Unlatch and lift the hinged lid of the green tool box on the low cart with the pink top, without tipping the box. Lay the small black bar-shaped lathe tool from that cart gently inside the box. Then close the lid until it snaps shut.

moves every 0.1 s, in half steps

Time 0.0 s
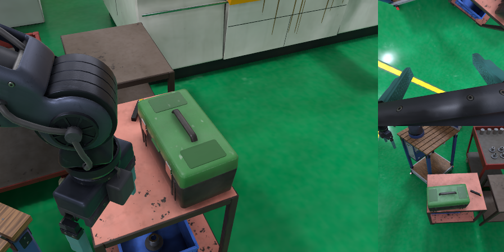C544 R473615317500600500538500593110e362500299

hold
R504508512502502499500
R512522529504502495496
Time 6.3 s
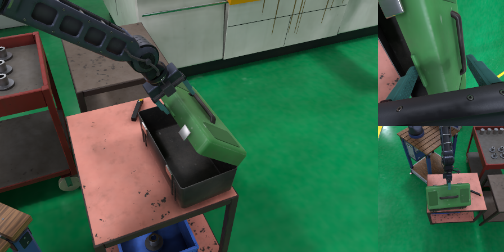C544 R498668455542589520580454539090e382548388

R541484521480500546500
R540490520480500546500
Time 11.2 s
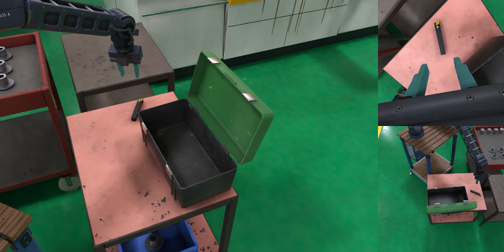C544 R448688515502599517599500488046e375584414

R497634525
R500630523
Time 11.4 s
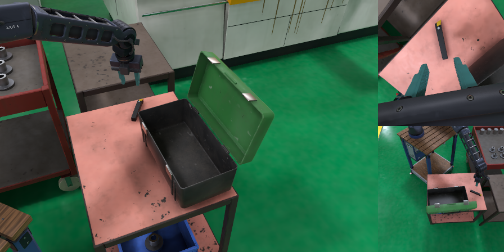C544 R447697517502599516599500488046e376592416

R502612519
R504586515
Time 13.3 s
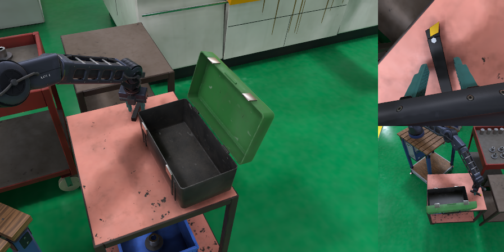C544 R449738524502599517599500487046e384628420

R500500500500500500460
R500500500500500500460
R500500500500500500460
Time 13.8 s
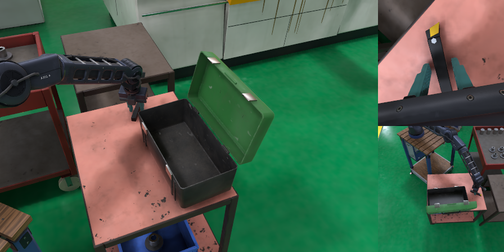C544 R449738524502599517599500487028e384628420

R500500500500500500472
hold
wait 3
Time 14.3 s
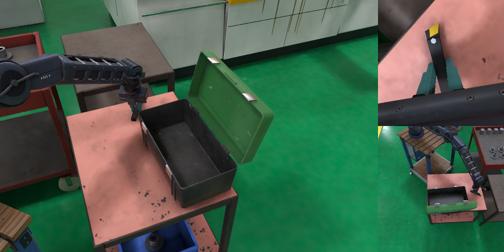C544 R449738524502599517599500487019e384628420

R500478500
R500452500e487460502
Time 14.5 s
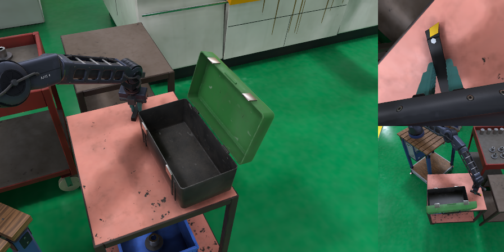C544 R449738524502599517599500487019e384628420

R500412500e482430503
R500382500e480410500
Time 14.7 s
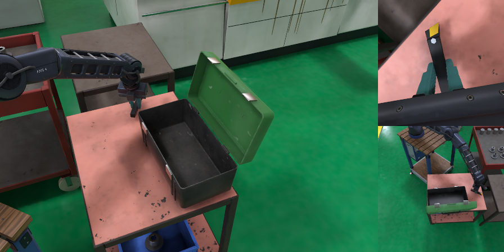C544 R449731524502599517599500487019e382623420

R503362498
R504356495500498500500
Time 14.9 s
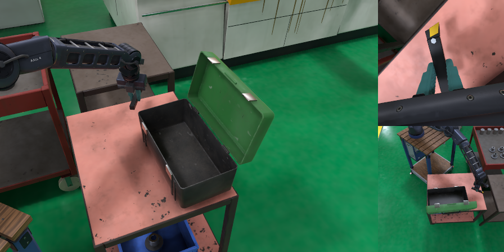C544 R449719524502599517599500487019e381615420

R514362482500494500500
R529374463500490500500
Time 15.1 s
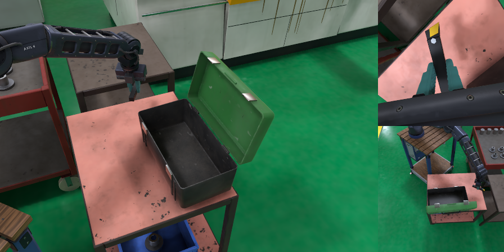C544 R450708522502598517599500489019e380606419

R550404434500484500500
R565432413500480500500
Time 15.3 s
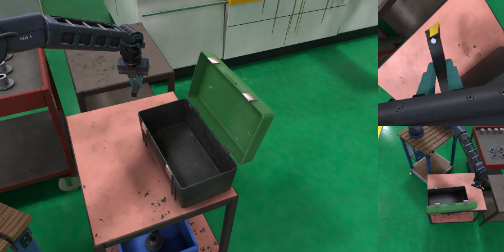C544 R454700517501598517600500494019e381598416

R578464398500476500500
R583480391500474500500
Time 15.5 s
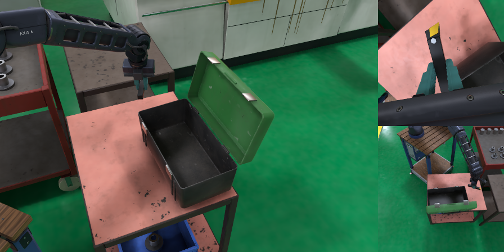C544 R461697509500598517600500501019e384590412

R584492389500472500500
R584494389500472500500e556456452
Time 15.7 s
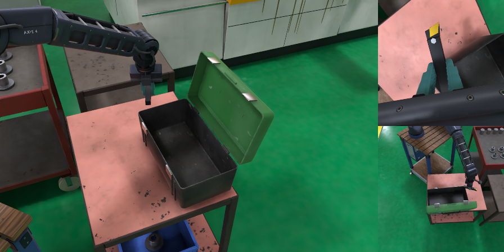C544 R468697499499598517600500509019e389586408

R582496387500474500500
R584496389500474500500
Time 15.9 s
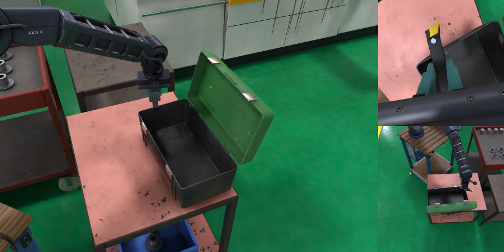C544 R474697490497598517599500516019e394582404

R585496387500474500500
R584496389498472501500
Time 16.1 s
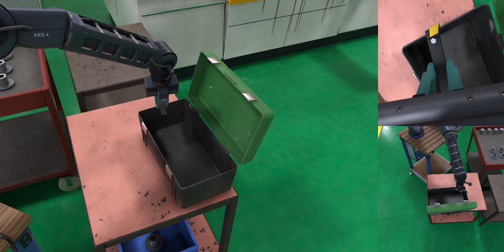C544 R481697481496598517597500524019e399580400

R584496389500472500500
R584502389500474500500
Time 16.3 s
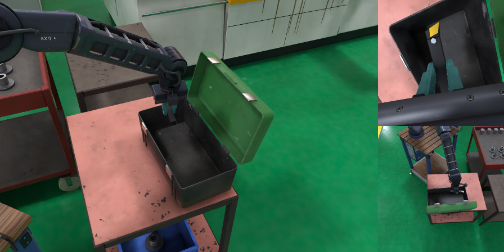C544 R488697472495598516595500532019e405578395

R579522395500476500500
R571546406500478500500
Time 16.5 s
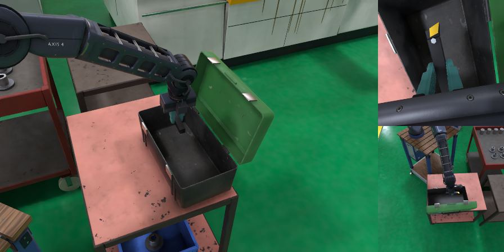C544 R495699463494598516592500538019e410577391

R552580430500484500500
R533608457500490500500
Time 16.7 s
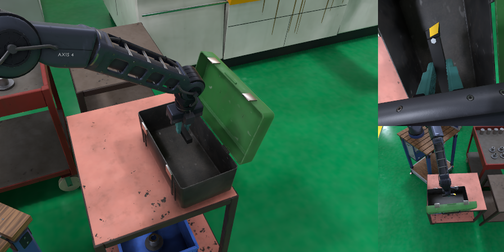C544 R500705457493598516590500543019e416580388

R514628479
R505634494500498500500
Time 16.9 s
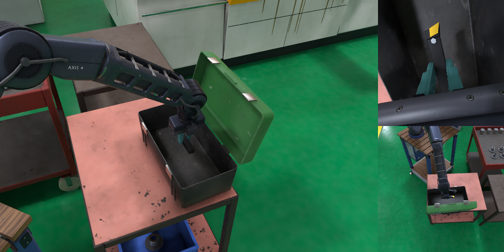C544 R501716456492599515590500544019e419586388

R502626496
R502612499e519582515
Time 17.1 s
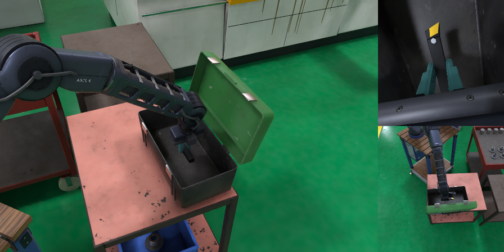C544 R501727455492599515590500544019e422594389

R500584500
R498560501
